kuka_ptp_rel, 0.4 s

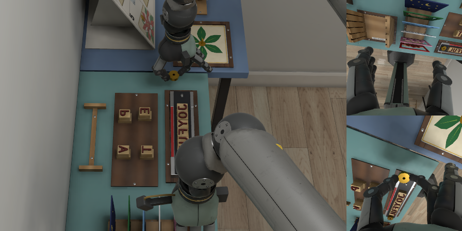R joints 115 75 -126 96 -78 4 -90, 459 -515 60, 0 -1 -100, -94 -34 0, 22, tips 0 -21 144, 23 90 139, 0 18 146, -23 89 140. L joints 131 4 -114 96 -65 39 -88, 484 -28 251, 0 0 -100, 0 -100 0, 126, tips 0 76 145, 23 -74 147, 0 -74 147, -23 -74 147. Torso joints 709. Base. Camera 597 361 1214, -9 -54 -84, -99 9 5

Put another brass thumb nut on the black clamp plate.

R: PTP_REL {A1 -1.74, A2 0.70, A3 0.34, A4 8.29, A5 1.68, A6 -2.83, A7 -17.59}
R: GRIP(6.5)
R: SET_thumb({thumb_x 0.0, thumb_y -1.9, thumb_z 1.0})
R: SET_index({index_x 0.0, index_y -5.2, index_z 3.1})
R: SET_middle({middle_x 0.0, middle_y 2.3, middle_z 1.2})
R: SET_ring({ring_x 0.0, ring_y -4.3, ring_z 2.3})
L: PTP_REL {A1 -0.02, A2 -0.11, A3 -0.02, A4 -0.12, A5 -0.01, A6 0.04, A7 -0.02}
